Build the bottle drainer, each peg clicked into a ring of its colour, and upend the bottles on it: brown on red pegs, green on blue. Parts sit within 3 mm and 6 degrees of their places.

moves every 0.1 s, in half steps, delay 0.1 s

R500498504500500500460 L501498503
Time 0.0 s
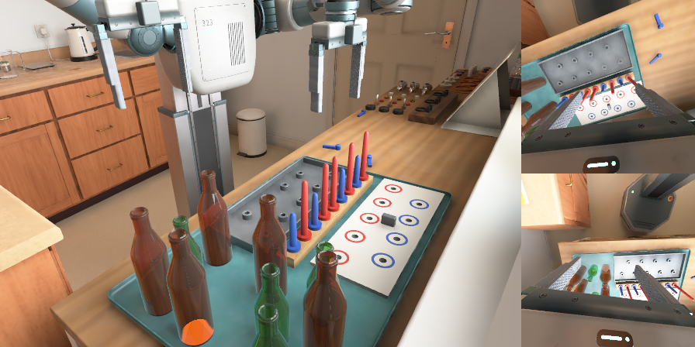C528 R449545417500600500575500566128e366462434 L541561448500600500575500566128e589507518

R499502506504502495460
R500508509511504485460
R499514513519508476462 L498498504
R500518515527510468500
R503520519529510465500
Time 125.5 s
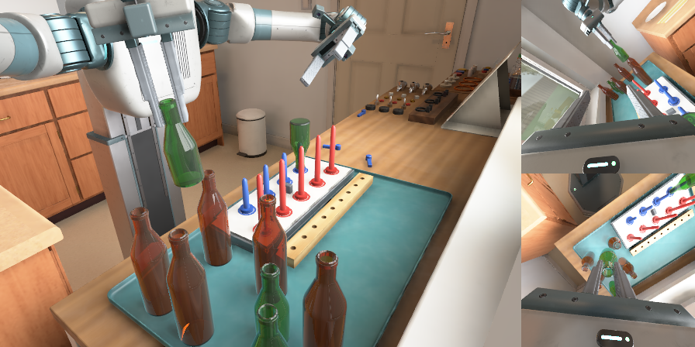C528 R467542383513599509597485519026e385506344 L531540445459524412439564546088e559535589

R552482545521482461500e473524497
R551492544524482460500e466532498
R550498546524482460500
R550500546524484460500
R550500546522484459500
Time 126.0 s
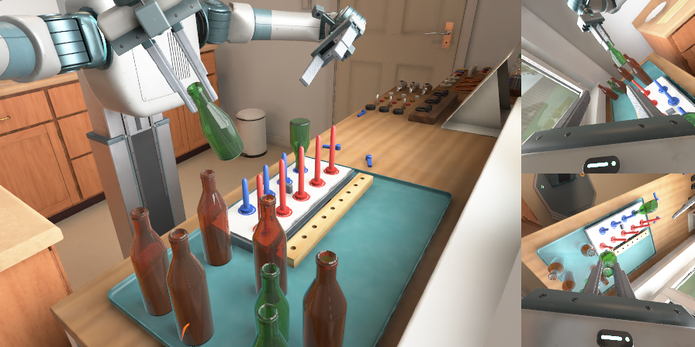C528 R478540392538588528585455526026e379513344 L531540446459524412439564546088e559535589

R551498544522484459500
R548498545521482461500
R548498545523482462500
R548498545523482462500
R546498544524484460500
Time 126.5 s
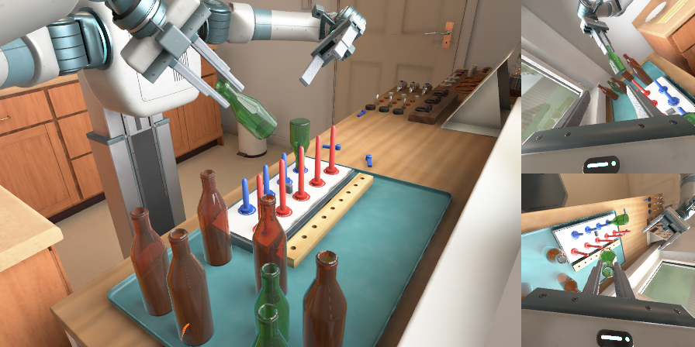C528 R489540402556568548565429526026e376523344 L531540446459524412439564546088e559535589

R546496544524484460500e495552502
R544496543524484460500
R544494543522484459500
R544494543522484459500
R542494544522484459500
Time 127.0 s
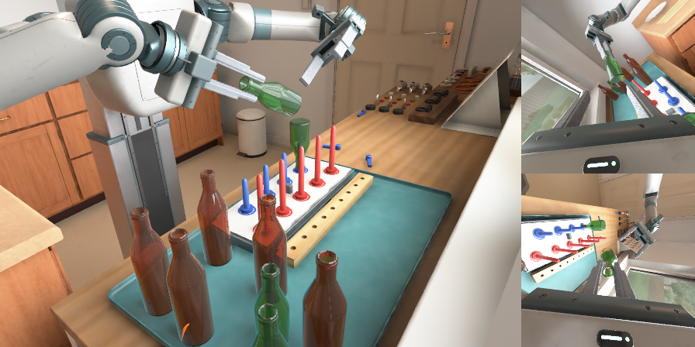C528 R499540411565540565538409518026e377535345 L531540446459524412439564546088e559535589

R542494544523482462500
R540494544523482462500
R539494541523484462500
R535494539521486463500
R528494532517488470500
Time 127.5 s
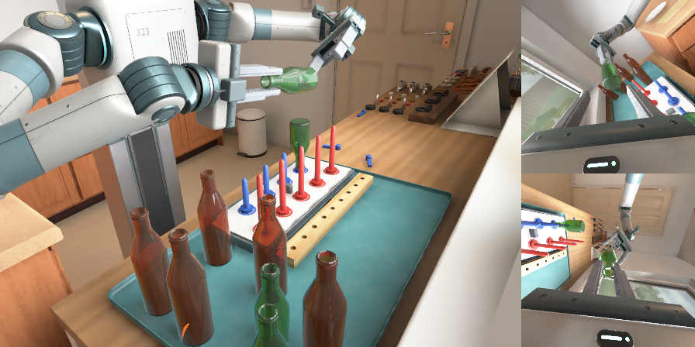C528 R508539420563510577510401505026e386556349 L531540446459524412439564546088e559535589

R519494521512492477500
R510496513
R503496508505498493500
hold
hold
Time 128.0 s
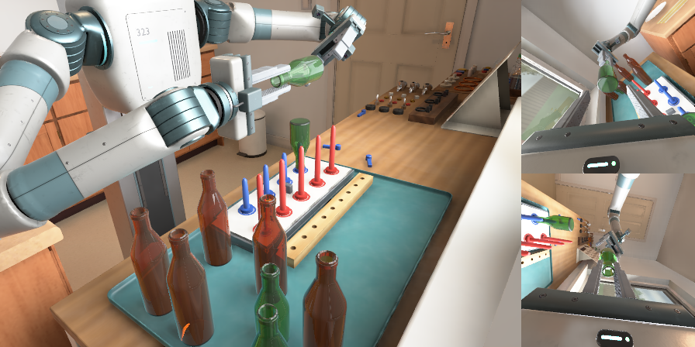C528 R511538423560499580500400499026e391565352 L531540446459524412439564546088e559535589

hold
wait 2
L484498486
L472498470
L457496453
L452496446
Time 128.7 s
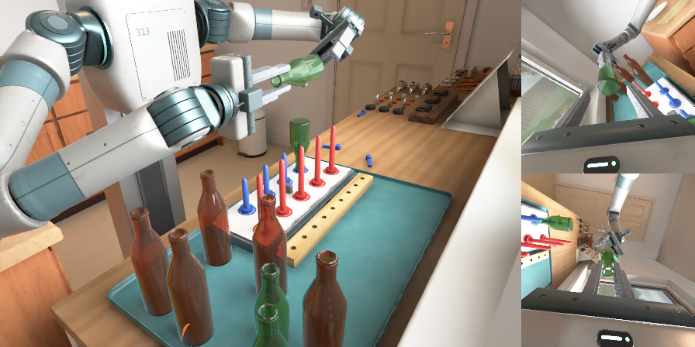C528 R511538423560499580500400499026e391565352 L527540441459524412439564546088e561534585

L453496449
L459496458500502500500
L472496475
hold
L495498498
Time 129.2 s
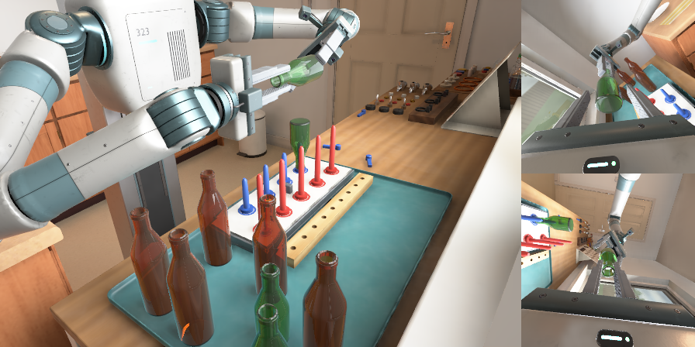C528 R511538423560499580500400499026e391565352 L520540433458524413439564547088e565531575

hold
hold
L497498501501500498460
L497498501501500498460
L497498501498500499460
R497498501 L497498501498500499460
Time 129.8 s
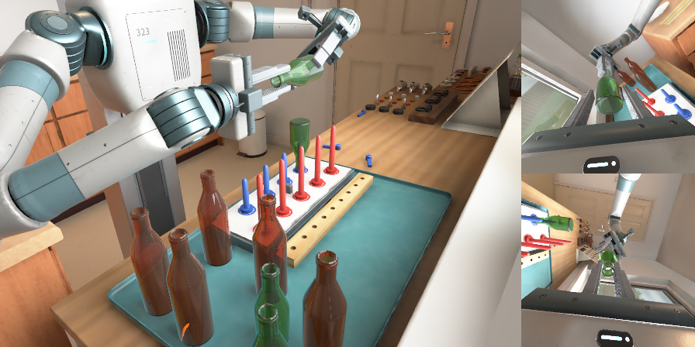C528 R511538423560499580500400499026e391565352 L520540433458524413439564547053e565531575

L497498501500500500490
L497498501500500500490
L497498501500500500490
hold
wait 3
R497498501500500500524
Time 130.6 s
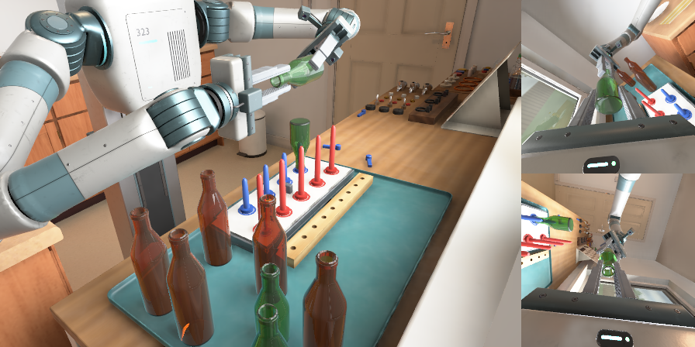C528 R511538423560499580500400499025e391565353 L520540433458524413439564547053e565531575

hold
hold
hold
R488498488e490494498 L501496507
R471498466e469494497 L510496517
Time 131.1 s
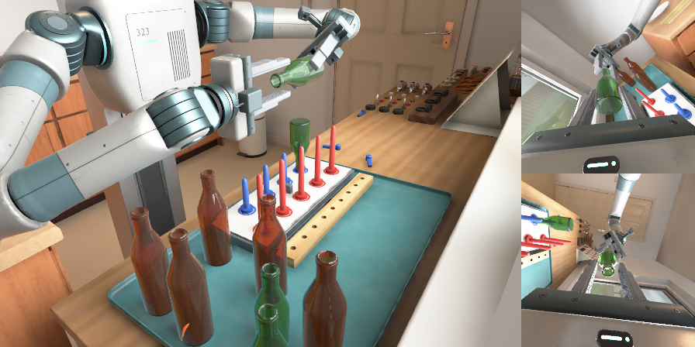C528 R511538422560499580500400499049e391565352 L520540433458524413439564547053e565531575

R463508440493502506500e454478491 L511500525503500497500
R468522425483502514500e457456483 L506506522510500493500
R477536418474504524500 L495512517517500486500
R486544413469506530500 L488520517527500479500
R488548412468506534500e489454484 L487526520534500473500e510428478
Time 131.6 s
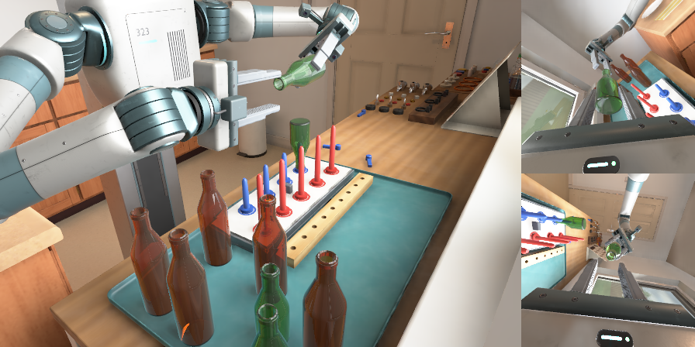C528 R505544407561516578511401511049e382555349 L521542437460535415444564553053e565526577

R488546412468506534500e500434480 L488528523536500472500e508426471
R488546414466506533500 L489528526537500470500
R487544411466506533500 L489526526537500470500
R486546413466506533500 L491524526537498470500
R485544410467506531500 L491524526536498472500
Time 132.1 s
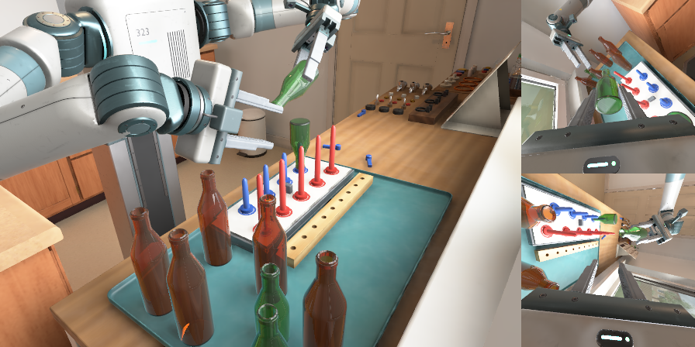C528 R503554388556548567535412533049e382543345 L519549442471564429457557570053e566512570

R485544410467506531500 L491524526536500472500
R485542410467506531500 L491526526536500472500
R485542410466508533500 L490524528539500471500
R483542410466508533500 L490522528537500470500e494430419
R483542410466506533500 L490522528537500470500
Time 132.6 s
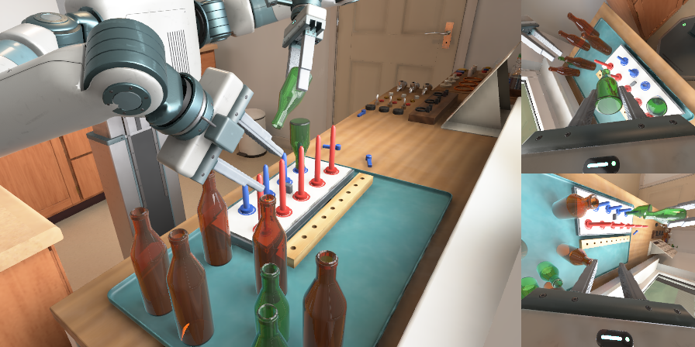C528 R500564368544574550555433550049e388535344 L517555447487586450467544584053e567498556

R481540409466506533500 L490520528536500472500
R483540414466506533500 L491522531538500473500
R487540420466506533500 L492520529538500473500
R491540431467506531500e552472501 L492522529537500470500
R494540443467506531500 L492522527537500470500
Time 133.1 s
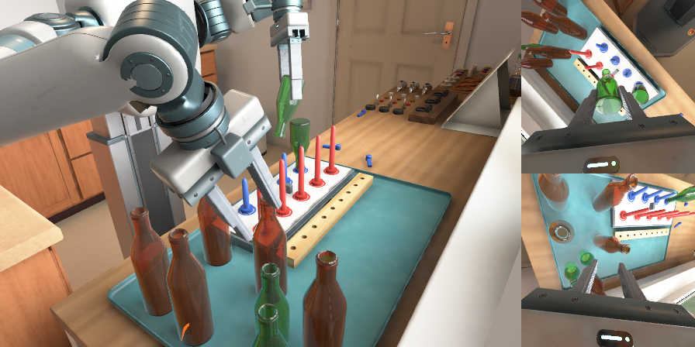C528 R497573349526592528570462560049e397530344 L515560453506597476474525593053e563485536

R498542460467506531500 L491524526537500470500e462452392
R505542478466506533500 L490528524536500472500e458460387
R511540496467506529500 L490530518534500473500
R514532508472506525500 L493534512529500478500
R513524515479504517500 L495528507520500485500
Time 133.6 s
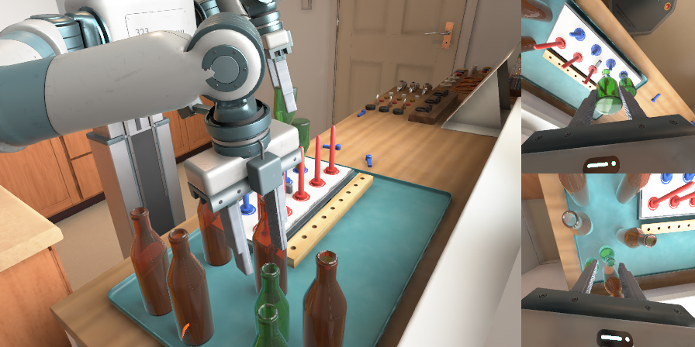C528 R498582344505600505578493562049e410526345 L514566457526597502477504597053e554477513

R508512512489502510500 L496518505510500491500
R505504509 L496506505504500495500
hold
hold
L499498502
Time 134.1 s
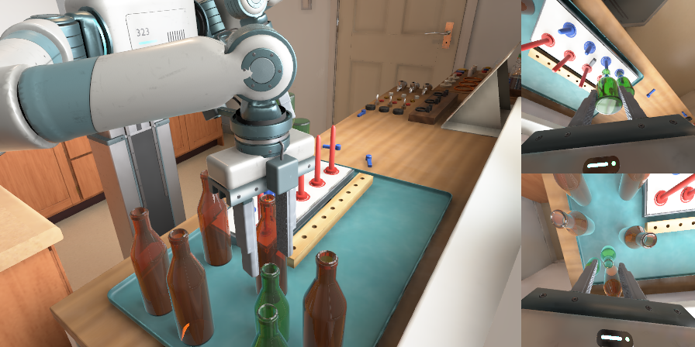C528 R499584345500600500579500561049e414526346 L513569457530595507477500597053e552477507

hold
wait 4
R498496504
R500496504 L500498504
hold
R500496504
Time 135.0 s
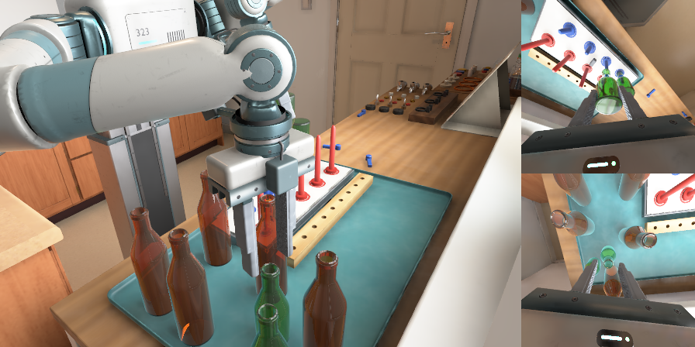C528 R499584345500600500579500561049e414526346 L513569457530595507478500597053e552478507

hold
hold
R500514504 L498518505501500498500
R500530504 L498542505
R500544504 L498574505503500499500
R501546503 L498592504e509562465
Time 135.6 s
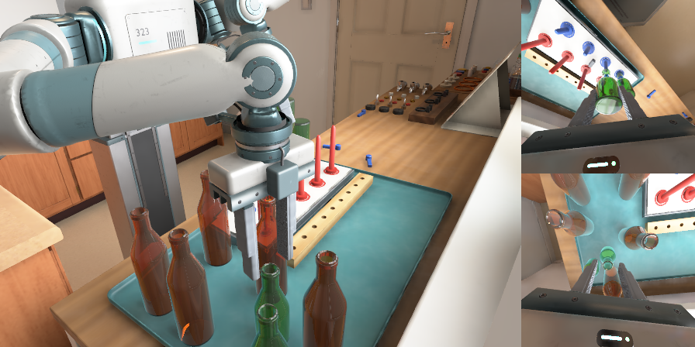C528 R499588346500600500579500561049e414528346 L513575458531595508477500597053e553482504

R501544503 L498592504
R501538503 L498576504
R500526504 L498554504
L498538504
hold
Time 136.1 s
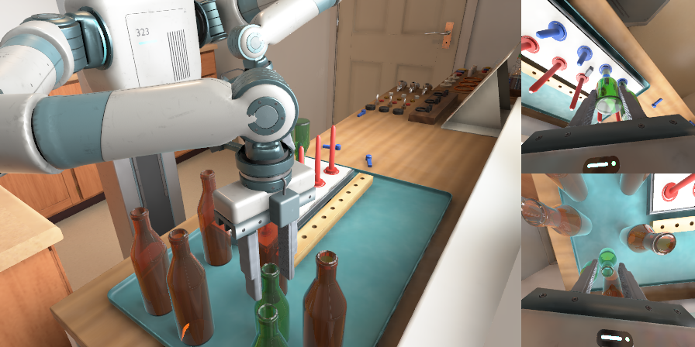C528 R500596346500600500579500561049e414532347 L513591458531595508477499597053e554493499

L499508502
hold
L499506502500500500500
hold
hold
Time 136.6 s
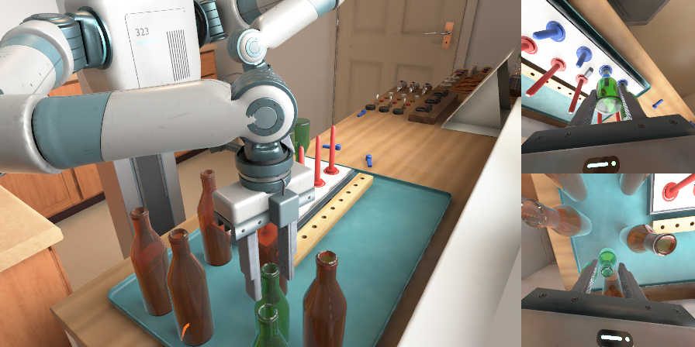C528 R500596346500600500579500561049e414532347 L513592458531595509477499597053e554493498

hold
hold
R501498503500500500460 L501506503497500501519
R501498503500500500460
R499498502500500500460
R498498504497500501490 L498496504500500500500
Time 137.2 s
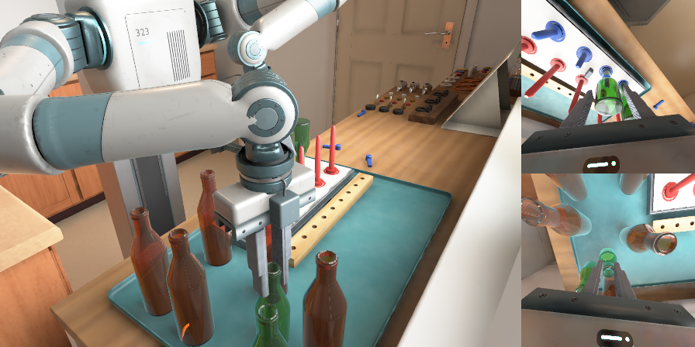C528 R500596346500600501579500561026e414532347 L513593458531595508477499597072e554494498

R498498504498500499490
R498498504500500500490
R499498502500500500500
hold
hold
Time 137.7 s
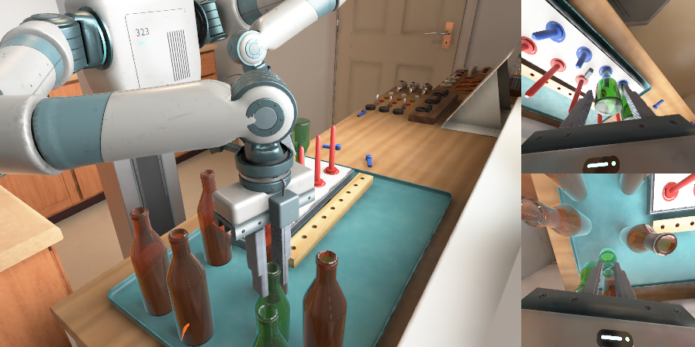C528 R500596346500600500579500561026e414532347 L513592458531595508478499597072e554494498

hold
hold
R498468504 L499470502
R498434504 L501442503497500501516
R500396504 L506416501490500507500
R499376506501500498500 L511410500484500512500e519452585
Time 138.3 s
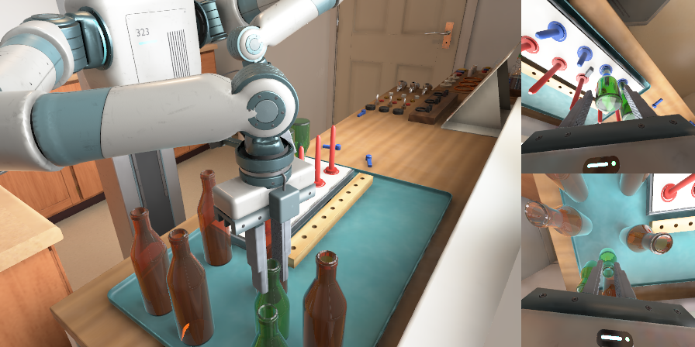C528 R500590345500600500579500561026e415528346 L513587457531595508477500597088e555489502

R502370510508498491500 L517418496477500518500e532466610
R505376513519496482500 L521432496471500522500e538488624
R506398516526494474500 L522444494467500525500e539510631
R507418518531494470500 L523450493466500527500
R506432520532494468500 L524450491466500527500
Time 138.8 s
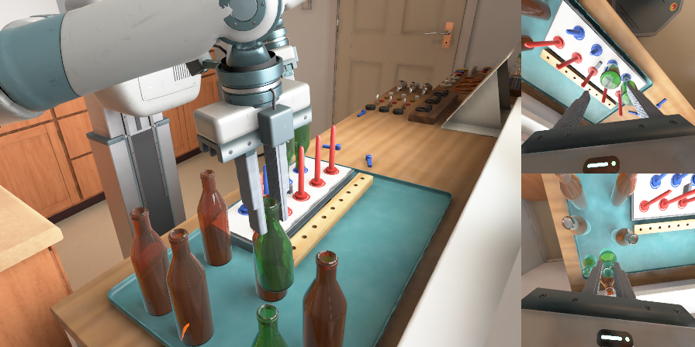C528 R501566348511599511577485562026e410520345 L517571456517598489476515596088e562485528

R506440522534494467500 L523450493465500526500
R507444523534494467500 L523450493465500526500
R506446522532494466500 L523450493465500526500
R507446525532494468500 L525448493465500526500
R504448526532494468500 L525448493465500526500
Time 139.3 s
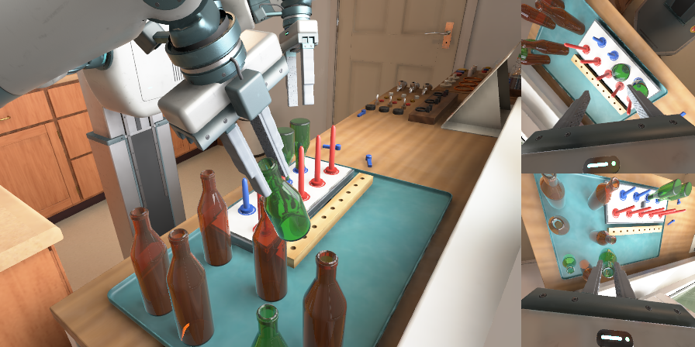C528 R502553352533588535566452558026e401524344 L522561454498593464472534590088e566494555

R504450530534494467500 L525446493465500526500e496546599
R503452534534494467500 L525446493466500527500e493544591
R500454539534494467500 L523446493466500527500e491544581
R501458548532494468500 L521446492465500526500e489548574
R498462560532494468500 L520448489465500526500
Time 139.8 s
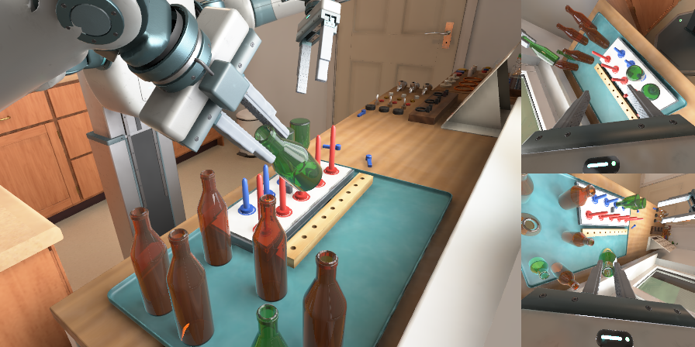C528 R503543359549566557549425545026e393531344 L528549452480579442464549579088e564504575

R496468575532494466500 L517450486465500526500
R492478593534494467500e455556509 L511454481465500526500
R489488609534494467500e449562512 L502460475465500526500
R488494621534494467500e452566516 L490468463465500526500
R486496627534494467500e456572520 L477480453465500526500
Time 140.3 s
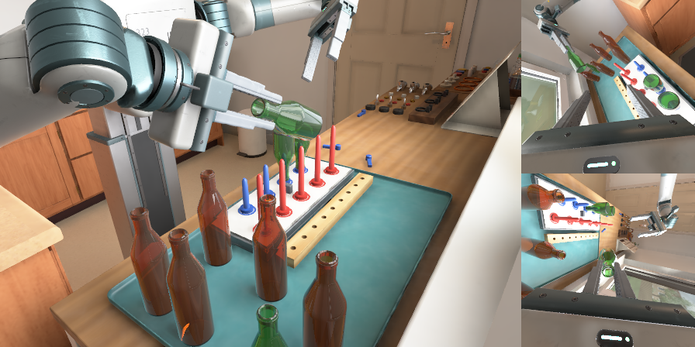C528 R502539377559537571527407526026e382543346 L530540448467556424453560565088e563514583

R485498629534492467500 L462494437465500526500
R485498624533492469490 L449506427467500525500
R486498607527494473490 L444512428471500522500
R489498585522496479490 L449512438477500518500
R492496553515496487500 L465508461484500512500
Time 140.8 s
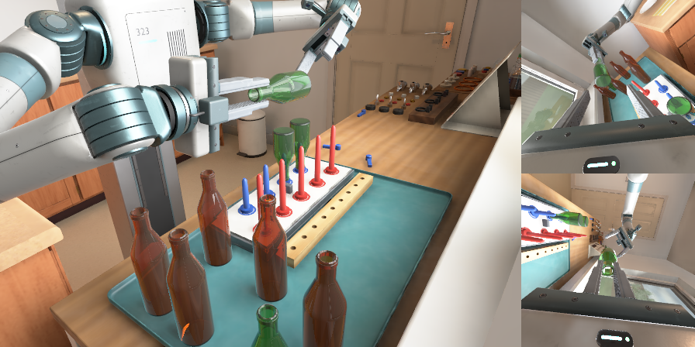C528 R500539402561506579504400504024e376559351 L522540434459530414442564550088e566524574

R495498531508498492500 L480504480
R497496512
R498498505501500498500 L496498500
hold
hold
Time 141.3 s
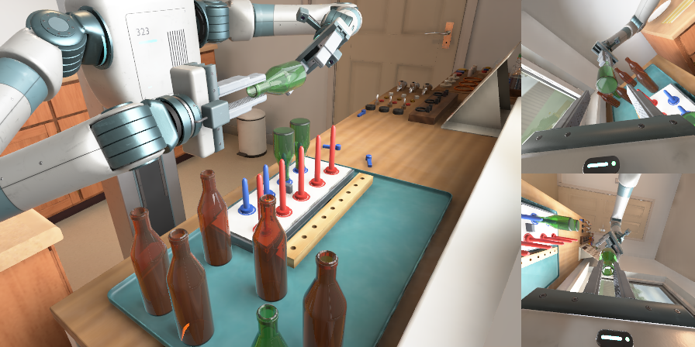C528 R499538407561500580500400500024e376562352 L519541430458524412439564547088e566527572

hold
hold
hold
R498496504501500498500
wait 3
R497498501 L484498486e506482476
L473498471497498501500e511464461
L463498460e511446439
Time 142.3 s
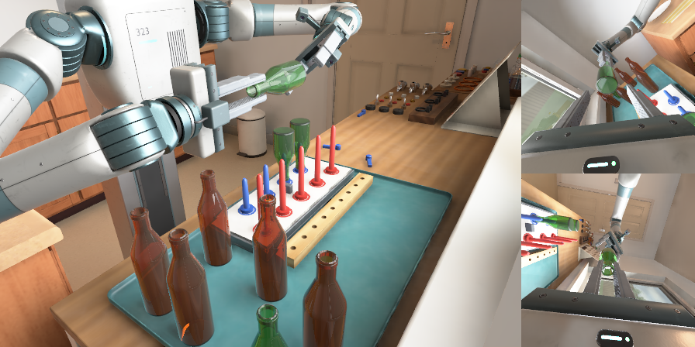C528 R499538407560499580499400500024e376562352 L518540429458524412439564546088e567524569

L462498457e511444439
L461498459e510474441
L462498462499500502500e509520440
L467498466
L479498478
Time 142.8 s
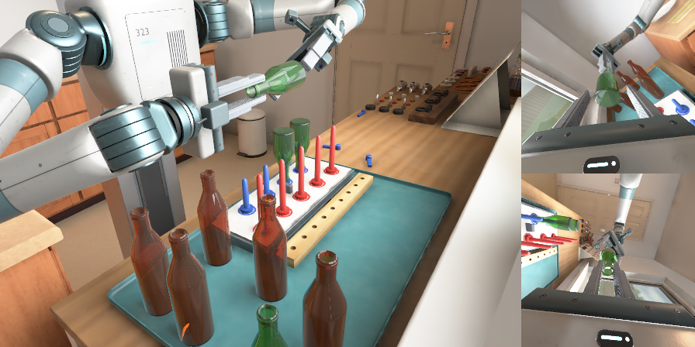C528 R499539407560499580499400500024e376562352 L510540419458523412438564546088e569521557

hold
hold
hold
hold
L497498503500500500460
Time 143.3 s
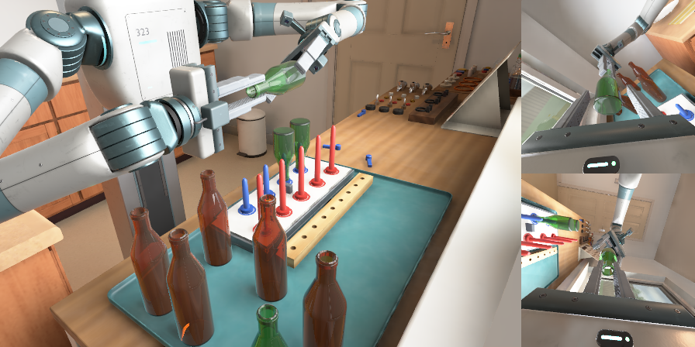C528 R499539407560499580499400500024e376562352 L509540417459522412438564545088e569524555

L497498503500500500460
L497498503500500500460
L497498503500500500490
L497498503498500499490
L497498501498500499490
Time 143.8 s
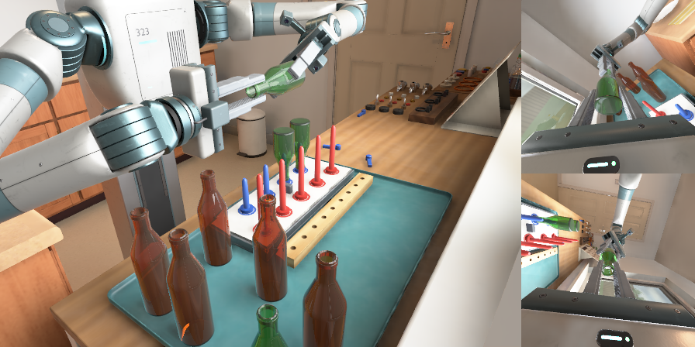C528 R499539407560500580500400500024e376562352 L509540417458522412438564545053e569524555

hold
hold
hold
hold
R501498503502500501526
hold
